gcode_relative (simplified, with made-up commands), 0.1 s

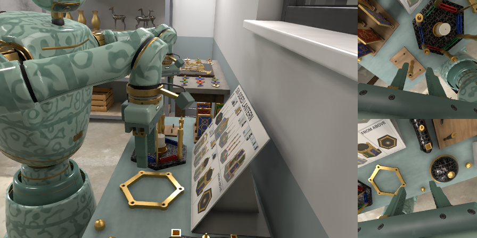R 539 -333 222, 1 0 -100, 3 -100 0, 52. L 439 167 196, 1 0 -100, -74 -67 0, 38. Base. Camera 709 -823 516, -19 91 -38, 98 22 3

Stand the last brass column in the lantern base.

T2 G91 G1 X-9.8 Y15.1 Z-7.8 A-0.2 B-0.1 C0.0 S38.4
